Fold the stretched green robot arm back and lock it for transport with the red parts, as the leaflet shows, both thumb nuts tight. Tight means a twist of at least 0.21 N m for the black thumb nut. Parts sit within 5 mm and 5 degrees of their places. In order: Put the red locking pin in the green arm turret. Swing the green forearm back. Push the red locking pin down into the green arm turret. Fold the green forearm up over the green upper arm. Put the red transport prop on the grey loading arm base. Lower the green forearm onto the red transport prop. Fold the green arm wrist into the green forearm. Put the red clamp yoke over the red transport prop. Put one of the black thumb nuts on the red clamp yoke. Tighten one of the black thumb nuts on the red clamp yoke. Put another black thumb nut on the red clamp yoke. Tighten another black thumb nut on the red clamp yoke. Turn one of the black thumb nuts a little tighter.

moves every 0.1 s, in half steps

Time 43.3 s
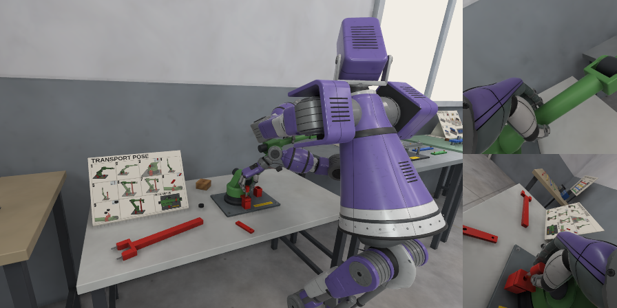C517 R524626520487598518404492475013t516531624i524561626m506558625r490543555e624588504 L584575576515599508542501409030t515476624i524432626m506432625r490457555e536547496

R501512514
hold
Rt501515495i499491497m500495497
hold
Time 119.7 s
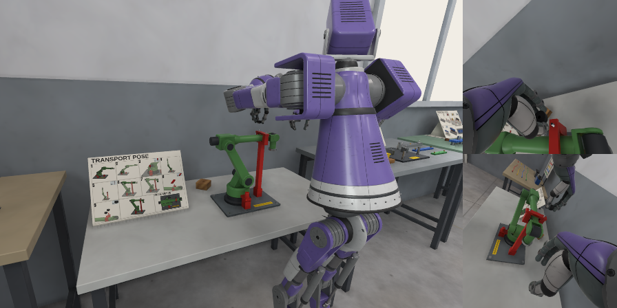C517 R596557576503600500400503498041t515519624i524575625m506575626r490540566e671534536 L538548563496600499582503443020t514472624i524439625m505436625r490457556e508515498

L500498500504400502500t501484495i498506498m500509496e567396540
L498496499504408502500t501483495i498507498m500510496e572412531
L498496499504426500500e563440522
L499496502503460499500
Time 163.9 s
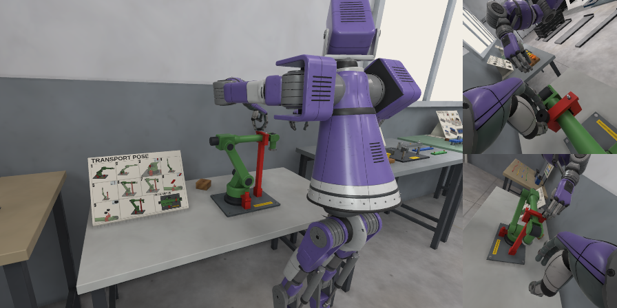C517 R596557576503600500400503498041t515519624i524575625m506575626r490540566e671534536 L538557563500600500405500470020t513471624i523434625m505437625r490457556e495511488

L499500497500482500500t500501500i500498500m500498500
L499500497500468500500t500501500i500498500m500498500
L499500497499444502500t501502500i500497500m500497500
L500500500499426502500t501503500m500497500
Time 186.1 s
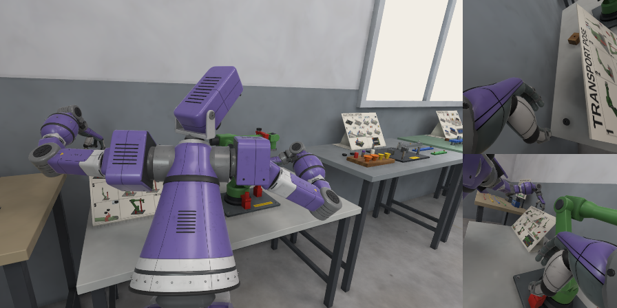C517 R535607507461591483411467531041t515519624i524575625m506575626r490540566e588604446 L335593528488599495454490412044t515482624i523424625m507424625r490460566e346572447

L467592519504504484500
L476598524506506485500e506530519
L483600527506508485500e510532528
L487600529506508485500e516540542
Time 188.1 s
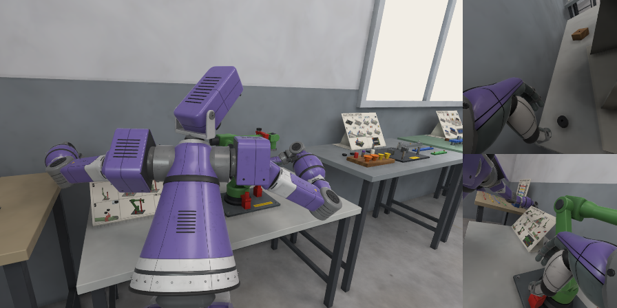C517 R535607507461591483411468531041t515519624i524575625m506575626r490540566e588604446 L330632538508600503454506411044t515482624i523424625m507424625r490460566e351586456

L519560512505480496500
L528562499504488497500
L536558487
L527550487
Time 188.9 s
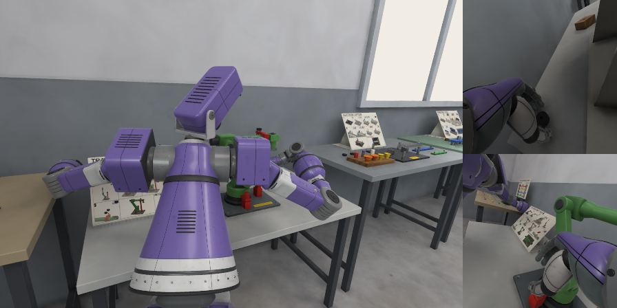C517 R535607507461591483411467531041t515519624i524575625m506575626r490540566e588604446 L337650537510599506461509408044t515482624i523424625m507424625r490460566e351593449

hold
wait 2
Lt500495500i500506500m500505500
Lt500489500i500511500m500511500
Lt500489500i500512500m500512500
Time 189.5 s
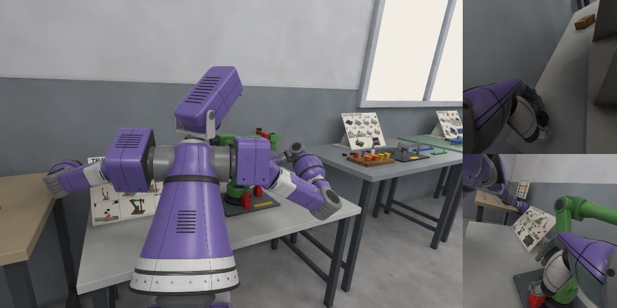C517 R535607507461591483411468531041t515519624i524575625m506575626r490540566e588604446 L337651537510599506461509409039t516480624i523427625m507426625r490460566e351593449

Lt500490500i500505500m500510500
Lt500498500i500505500
Lt500498499i500502499m500501499
Lt500492497i499505498m499504497r500500498
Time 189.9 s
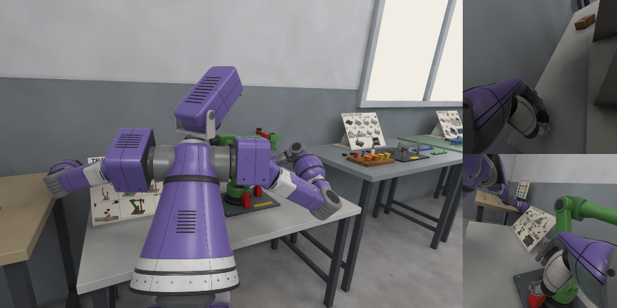C517 R535607507461591483411468531041t515519624i524575625m506575626r490540566e588604446 L337650537509599506461509409023t516474625i524436626m507436626r490460566e351593449

Lt501484495i499506497m499506496r500500497
Li499506498m500507497
Lt501490498i500504500m500505499r500500497
Lt500491498r500500497
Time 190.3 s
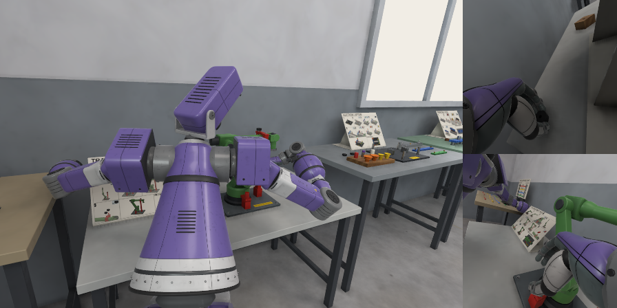C517 R535607507461591483411468531041t515519624i524575625m506575626r490540566e588604446 L337651537509599506461509409021t516471624i524436625m506436625r490460563e351593449

Li499505499
Lr500499497
L496490500
L489472503
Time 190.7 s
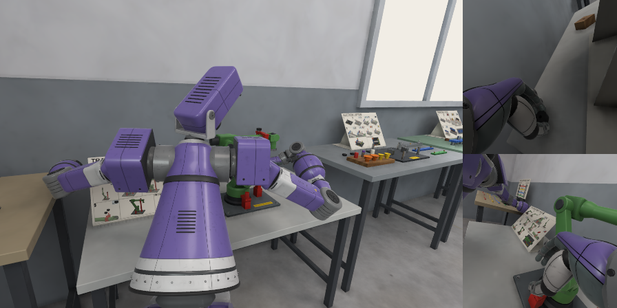C517 R535607507461591483411468531041t515519624i524575625m506575626r490540566e588604446 L337650537510599506461509409021t515472624i523437625m506436625r490459559e351593449

R499502497 L482452504500502500500r500499497
L476438503499504502500
R499502497 L475430500497510501500
R499500497 L479420498496514503500
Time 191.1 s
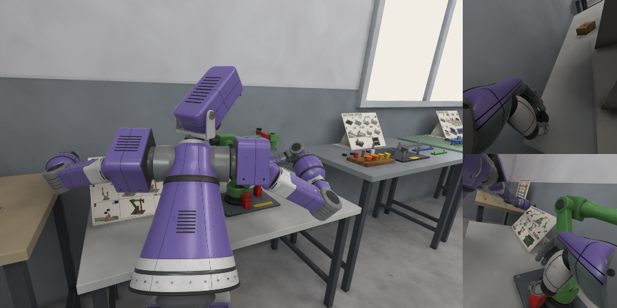C517 R535608507461591483411468531041t515519624i524575625m506575626r490540566e588604446 L332638538509599505457508410021t515472624i523437625m506436625r490458556e350589452

R499502497 L489410494496516503500t501489498r500499500e494462520
R499502497 L506404489497516501500t500490498e492460507
L523400487499512497500e489464494
R499500497 L540400489501506494500t501489497e490470481
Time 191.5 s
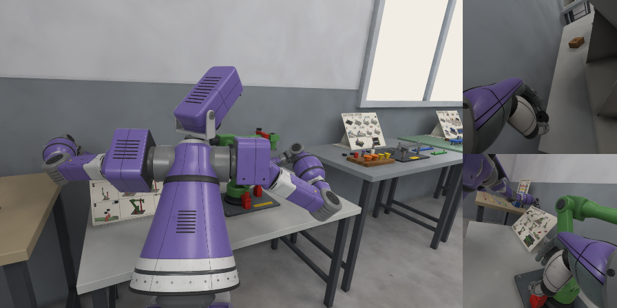C517 R535608506461591483411468531041t515519624i524575625m506575626r490540566e588604445 L333618536509600502448507415021t515472624i523437625m506436625r490457556e349582453

R499502497499500502500 L548406491503502490500t501487496i499506498m500506497e490472477
R499502497 L552402491504500488500t501489497i500505499m500506498
R499502497 L553404490504500488500t501488496i499506498
L552404491503500490500t501486496m500507497
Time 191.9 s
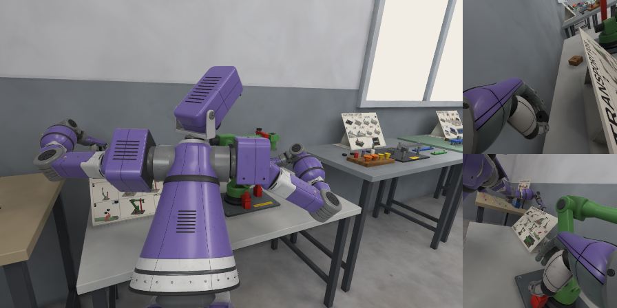C517 R535608506460590483411467531041t515519624i524575625m506575626r490540566e588605445 L342601534514599504448511415021t515472624i524437625m506436625r490457556e347576449

R499500497 L554402492504500488500t501488496m500507497
R499500497 L552402491502500488500t501486496
R499502497 L550404490504500488500t501488497m500506498
R498502499 L552404491503500490500t500490498i500504499m500505499
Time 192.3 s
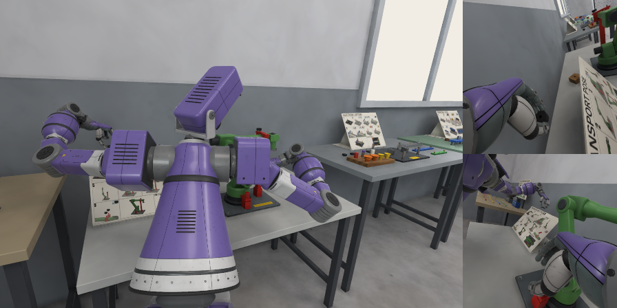C517 R535608505461590483411467531041t515519624i524575625m506575626r490540566e588605444 L354578532523597507449518416020t515472624i523437625m506436625r490457556e347573450

R499500497 L552406491503500490500m500505498
R499500497 L554402492504500488500
L554408492504500488500t501488497i499505499m500506498e507478533
R500502500500502500500 L559414495501498489500t501490497i499504499m500505498
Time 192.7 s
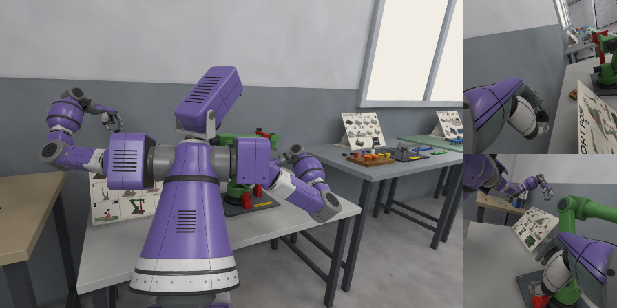C517 R534609505461590483411467531041t515519624i524575625m506575626r490540566e587606444 L366558530530595509451523416021t515472624i524437625m506436625r490457556e348570456

L568426500501496489500
R501500498 L577442504498492490500t501489497i499505499m500506498
R501500498 L587456510498490490500t501487497
L598470516497486489500t501486496i499507498m500507497
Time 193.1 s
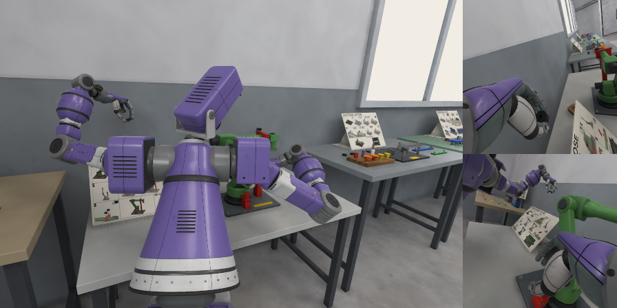C517 R534609505461590483411467532041t515519624i524575625m506575626r490540566e587606443 L379546531535593510456525414021t515472624i524437625m506436625r490457556e351567464

L602480520494486490500t501485496m499508497
R501500498502502501500 L609482521494484490500
L607484520495484488500
R501502498 L607482520495484488500e526486545
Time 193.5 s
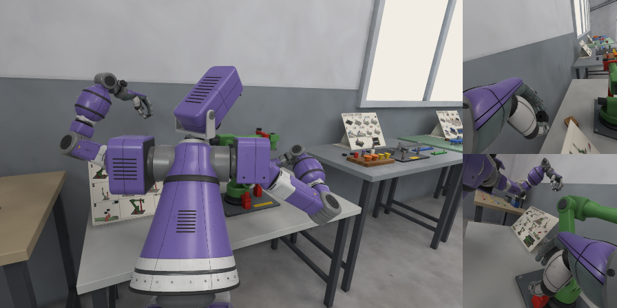C517 R535609504460590484412466533041t515519624i524575625m506575626r490540566e587607443 L404541535541591510469524408020t515471624i524437625m506436625r490457556e355565473

L607482520494486490500e529482547
R501500498 L605482519494486490500
L607482520494484490500
R501500498 L607482520497484489500
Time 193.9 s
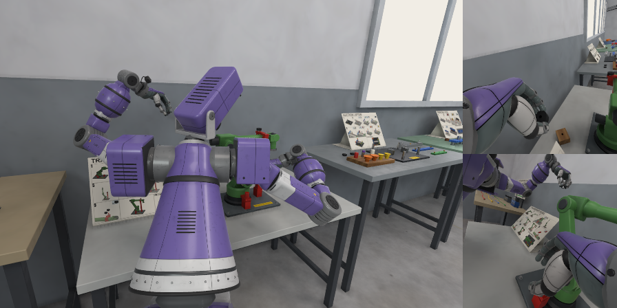C517 R535609504460590484412466533041t515519624i524575625m506575626r490540566e587607443 L426537539546588511481522404020t515471624i524437625m506436625r490457556e363560484

R503502499502500501500 L585488515497488492500
L541494508
L510498503499498497500
R497498501 L498500499t501490497i499504498m501505498
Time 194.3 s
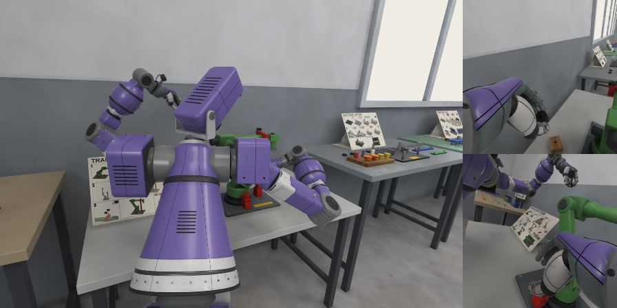C517 R535609504460590485412466532041t515519624i524575625m506575626r490540566e587608442 L438535541548587512487521403020t515471624i524437625m506436625r490457556e369558490

hold
R500500500 Li499504499
hold
B500498501
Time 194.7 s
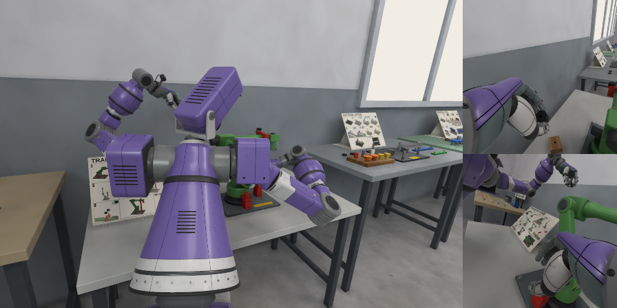C517 R535609504460590485412466532041t515519624i524575625m506575626r490540566e587607442 L438535541548587512487521403021t515472624i524436625m507436625r490457556e369558489

B500495502
B500492504
B500489505
B500486506
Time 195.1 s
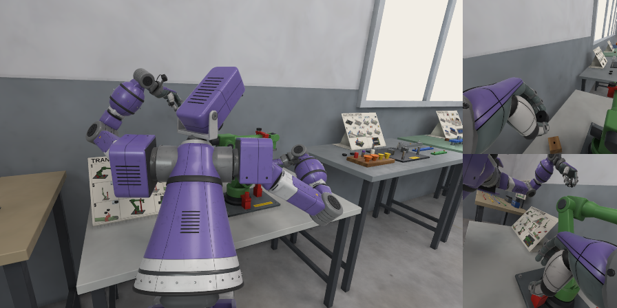C517 R537609505460590485411466531041t515519624i524575625m506575626r490540566e589607444 L439535541548587513488521403021t515472624i524436625m507436625r490457556e371558488

B501483507
B501481508
B501478509
B500476510
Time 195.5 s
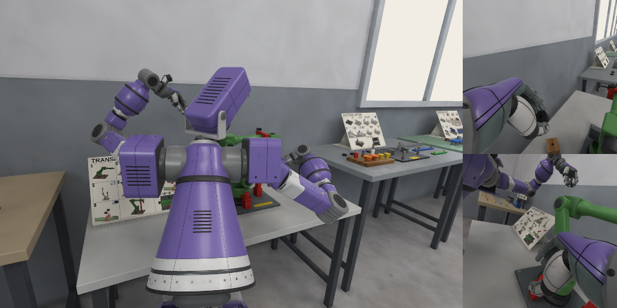C517 R542609507460590484411466529041t515519624i524575625m506575626r490540566e596607447 L444536541548587514490521403021t515472624i524436625m507436625r490457556e377558487

B500473511
B501471512
B501469513
B501467514
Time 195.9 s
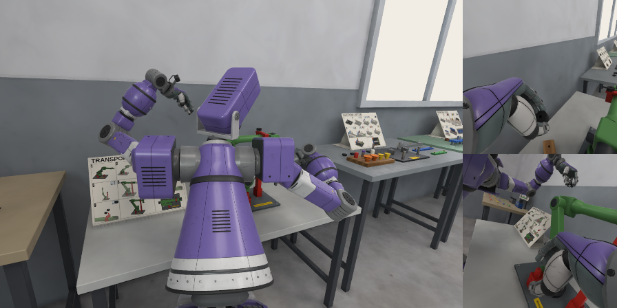C517 R551609511461590483410466526041t515519624i524575625m506575626r490540566e607607452 L451535541548587515493521402021t515472624i524436625m507436625r490457556e386558485

B501466515
B501465515
B501463516
B501461516
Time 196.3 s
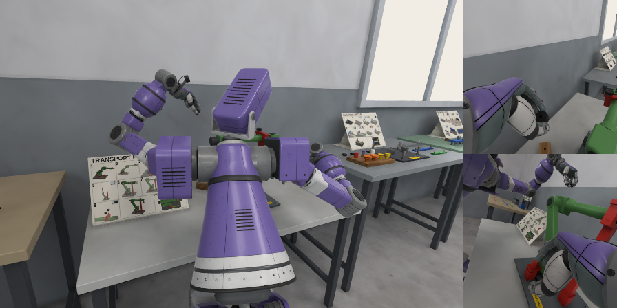C517 R561609515462590481409466522041t515519624i524575625m506575626r490540566e619607460 L460536542547587517498521402021t515472624i524436625m507436625r490457556e398558482

B502460517
B502459517
B501459518
B501459517
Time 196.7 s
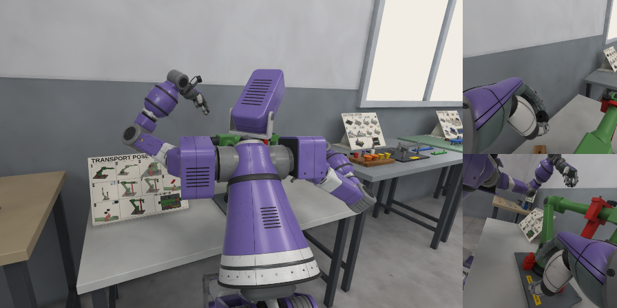C517 R573609522463590479408466518041t515519624i524575625m506575626r490540566e634607469 L471536543546587520503521402021t515472624i524436625m507436625r490457556e411558481

B501458518
B502458518
B502458518
B501459517
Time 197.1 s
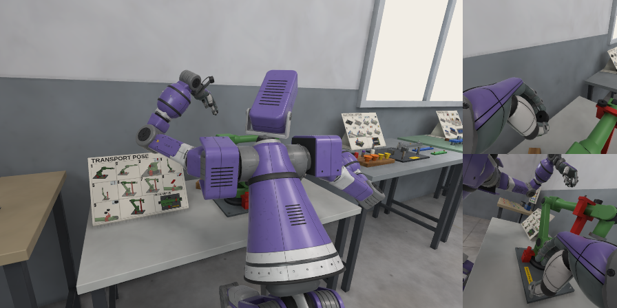C517 R585609529464590477407466513041t515519624i524575625m506575626r490540566e648607479 L482535544545587522508521402021t515472624i524436625m507436625r490457556e425558479

B501459518
B501460517
B501461516
B501461516
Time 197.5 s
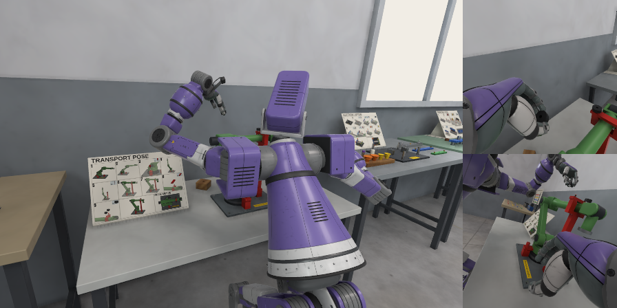C517 R595609536465590475406466508041t515519624i524575625m506575626r490540566e661607489 L492536546544587524512521403021t515472624i524436625m507436625r490457556e439558479

B502463516
B501465515
B501466515
B501468514
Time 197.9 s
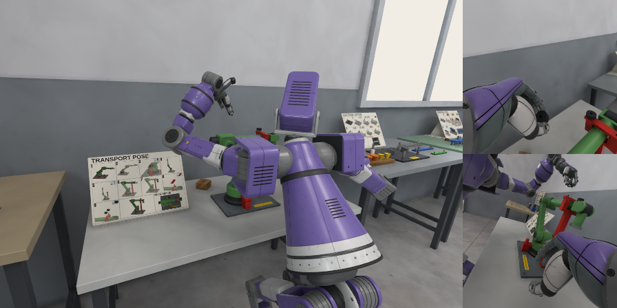C517 R605609543466590474406466504041t515519624i524575625m506575626r490540566e673607499 L501536549543587526517521404021t515472624i524436625m507436625r490457556e451558478

B501470513
B501472512
B501474511
B501477510
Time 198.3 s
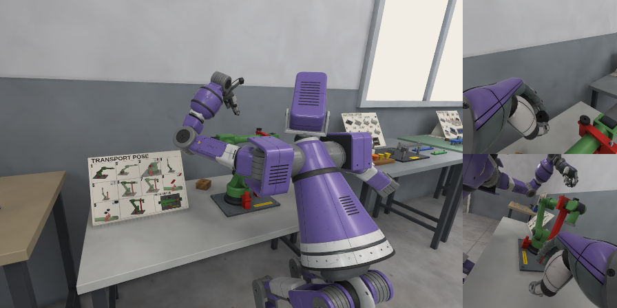C517 R612609548467590472406466501041t515519624i524575625m506575626r490540566e681607507 L508535551542587528520521404021t516472624i524436625m507436625r490457556e460558479

B500478509
B500481507
B500484507
B500487506
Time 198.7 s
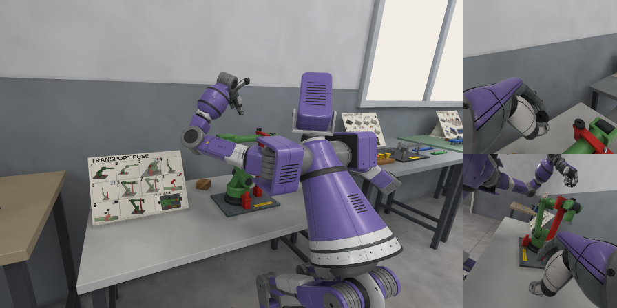C517 R617609552468590472406466499041t515519624i524575625m506575626r490540566e687607513 L513535552541587529522521405021t516472624i524436625m507436625r490457556e467558479

B500489505
B500492503
B501495502
hold
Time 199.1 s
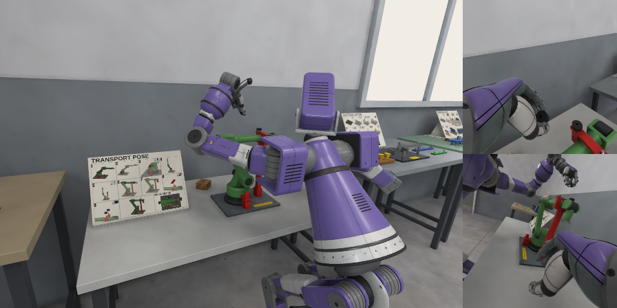C517 R619609554468590471406466498041t515519624i524575625m506575626r490540566e690607516 L515535553541587529523521405021t516472624i524436625m507436625r490457556e470558480

hold
hold
hold
hold
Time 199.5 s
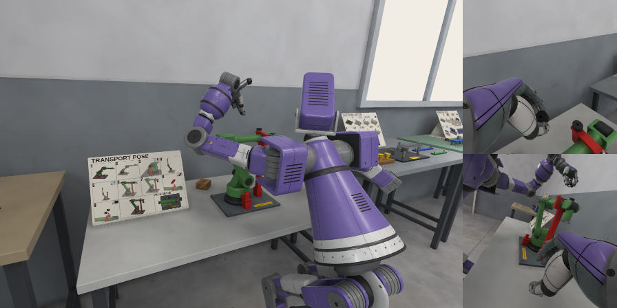C517 R619609554468590471406466498041t515519624i524575625m506575626r490540566e690607516 L515535553541587529523521405021t516472624i524436625m507436625r490457556e470558480

hold
hold
R500496500 L500494500
R500486500e497492501 L501486498e503492506
R500476500e496482500 L501476498e505484507
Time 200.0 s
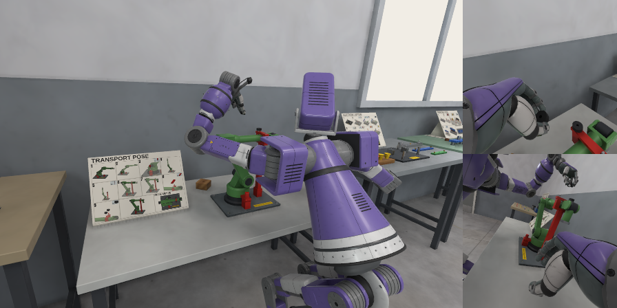C517 R619608554468590471406466498041t515519624i524575625m506575626r490540566e690607516 L515534553541587529524521405021t515472624i524436625m507436625r490457556e470557480

R500466500e496470500 L501466498e508474506
R500460500e498464499 L500458500e507466504
R500450500502500501500e499458502 L500448500502500501500e509456505
R500442500e499454506 L500442500e511452508
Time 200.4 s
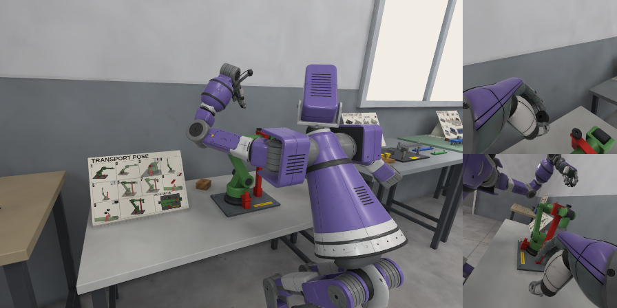C517 R619601554468590471406466498041t515519624i524575625m506575626r490540566e689599516 L515527553541587529523521405021t516472624i524436625m507436625r490457556e472550482

R500444500e499454506 L501446498e510454507
R500452500e499456502 L500452500e508456502
R500454500e499456502 L500452500e506454501
R500452500e499456502 L500452500e506454501
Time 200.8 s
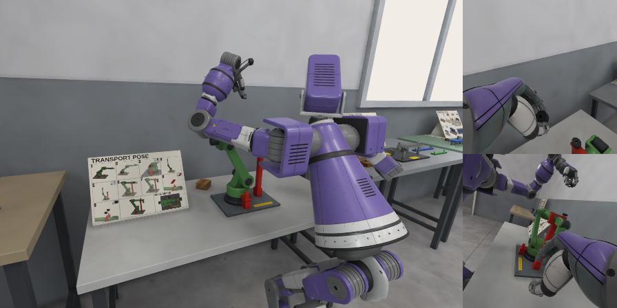C517 R619589554468590472406466497041t515519624i524575625m506575626r490540566e689590517 L515516553540586530523522405021t515472624i524436625m507436625r490457556e474540482

R500452500e499456502 L501452498e506456501
R500458500e498460499 L501456498e505458498
R500456500e498458499 L501454498e505456498
R500452500e498456499 L500452500e506454497
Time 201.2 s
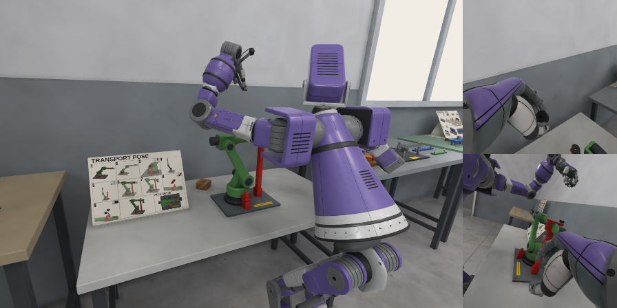C517 R619578554468590472406465497041t515519624i524575625m506575626r490540566e689581518 L515504552540587530523522405021t515472624i524436625m507436625r490457556e475531482

R500450500e498454499 L500450500502500501500e506452497
R500454500502500501500e498456499 L500454500e507454495
R500456500e499456497 L501454498e507454495
R500456500e499456497 L501454498e508456493
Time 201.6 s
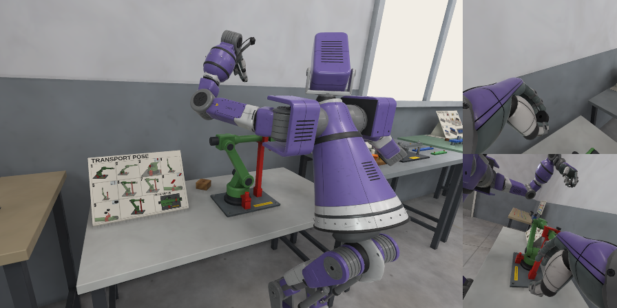C517 R619569554467590473406465497041t515519624i524575625m506575626r490540566e688572517 L515494552540586530523522405021t516472624i524436625m507436625r490457556e477521481

R500456500e496456498 L501454498e508456493
R500456500e497454496 L501456498t502490498m499506498e509456491
R500456500e497454496 L501456498e510454489
R500456500e497454496 L500456500e511454488
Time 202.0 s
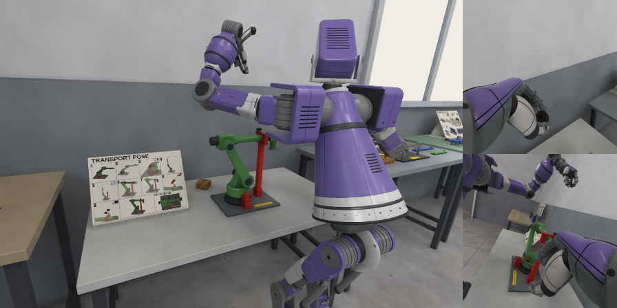C517 R619559554467590473406465497041t515519624i524575625m506575626r490540566e688562517 L516485552540586530523522405021t516472624i524436625m506436625r490457556e479512480

R500458500e497454496 L500458500e513456489
R500460500e498456495 L500462500e514460487
R500462500e497456494 L499462502e516460486
R500472500e496460491 L498472504t499490497m500505498e517466484
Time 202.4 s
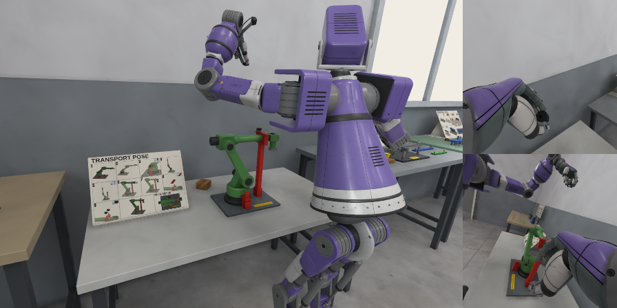C517 R619551554467590473406465497041t515519624i524575625m506575626r490540566e687553516 L516476552540586530523522405021t517472624i523436625m506436625r490457556e482503477

R500482500498500499500e494466490 L497484505e517476484
Re494480495 L497496505498500499500e513488493
R500502500498500499500 L496508507e506502501
R500504500498500499500 L497508505498498499500
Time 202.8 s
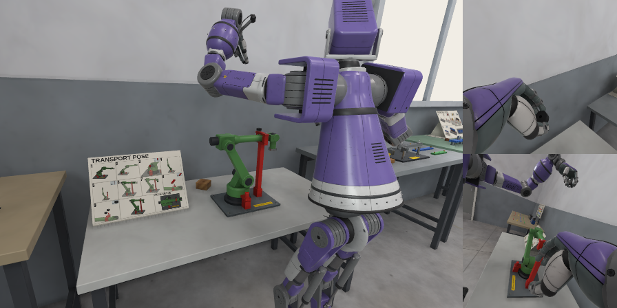C517 R619549554468590471406466498041t515519624i524575625m506575626r490540566e686549514 L515476553541587529523521405021t516472624i523436625m506436625r490457556e484500475

hold
hold
hold
R492498507504500497500 L536512478493500496500
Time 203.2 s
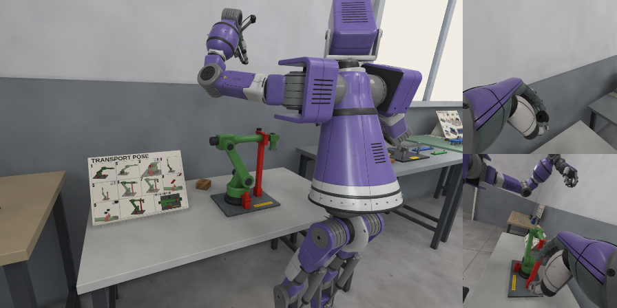C517 R619549554468590471406466498041t515519624i524575625m506575626r490540566e686549515 L515475553541587529524521405021t516472624i523436625m506436625r490457556e484500476

R486502513505502494500 L572526459488498493500
R483504516506502492500 L589534447483498493500
R484502514506502492500 L590532446483498493500t500489497i499505499m500506498
R481502515507502490500 L592534446484498492500t500487496i499506498m500507497
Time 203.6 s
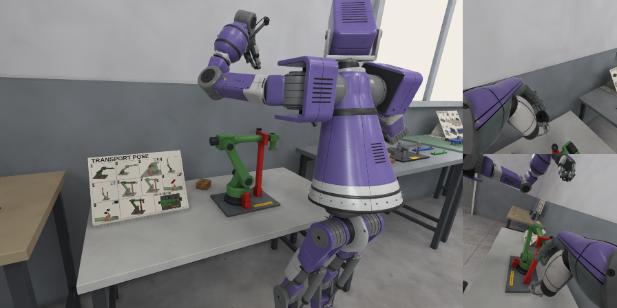C517 R616550557472593475404471497041t515519624i524575625m506575626r490540566e685547518 L531482543544587521526510404021t516472624i523436625m506436625r490457556e485503476

R481504515506502492500 L590536450484498492500t500485496i499507498e502490501
R481504515508500493500 L589540456483500493500m500508497e504484505
R481504515508500493500 L585542463481498497500e509478509
R481504515506502492500 L582554478481498501500e517478520
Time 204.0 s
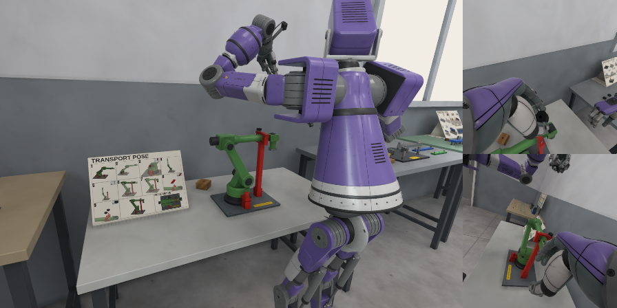C517 R612551561478595480403477496041t515519624i524575625m506575626r490540566e682546521 L550491534548587512528498404020t515472624i523437625m506436625r490457556e486501478

R483502516506502492500 L576562493481498506500e526484532
R483504516506502492500 L572574509481498510500e533484540
R483504516506502492500 L571576519481496515500e540478544
R481504515506502492500 L571582524482496518500e552484552
